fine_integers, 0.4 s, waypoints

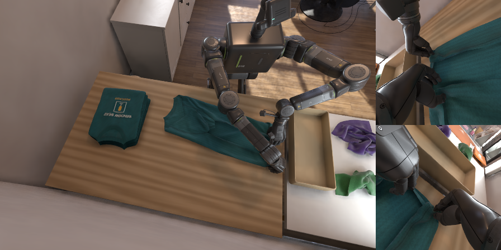R 620 91 20, -2 -14 -99, 19 97 -14, 0, tips 14 40 124, 22 51 126, 3 49 127, -13 47 121, -27 49 109. L 473 108 29, -12 0 -99, -99 2 12, 33, tips 15 -23 124, 21 -70 125, 4 -71 125, -13 -70 121, -28 -73 109. Base. Camera 842 -348 1070, -40 0 -92, 2 100 -1
62034,9105,2007,-3003,-31090,2175,0,1394,4046,12449,2198,5075,12583,293,4900,12676,-1271,4688,12120,-2722,4897,10923,47343,10824,2937,21436,-21762,-1275,3273,1533,-2286,12416,2094,-7046,12547,442,-7071,12508,-1266,-7038,12119,-2756,-7281,10929,0,0,0

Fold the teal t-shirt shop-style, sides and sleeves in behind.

62037,9100,1976,-3002,-31092,2173,0,2003,7690,10462,1897,2980,11601,526,3630,11971,-1267,4713,12159,-2710,4921,10922,48371,10918,3414,21809,-21768,-910,3275,1533,-2260,12443,2098,-7088,12535,447,-7104,12513,-1248,-6964,12144,-2762,-7239,10925,-7,6,-1
